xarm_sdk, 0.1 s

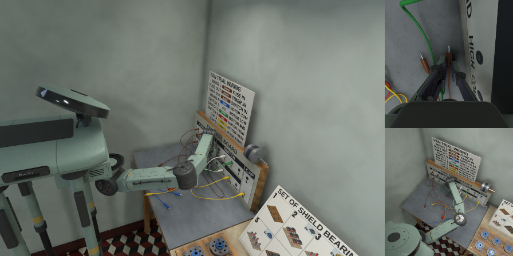R 793 71 21, 8 6 -99, 97 -21 7, 11. Base. Camera 185 -874 867, 40 79 -46, 90 -42 7
arm.set_servo_cartesian([793.5, 71.4, 21.4, 176.2, -4.5, 77.9])
arm.set_gripper_position(76)
base.move(0.0, 0.0, 0.0)

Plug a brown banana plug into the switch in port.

arm.set_servo_cartesian([790.5, 71.7, 51.9, 176.1, -4.5, 78.2])
arm.set_gripper_position(0)
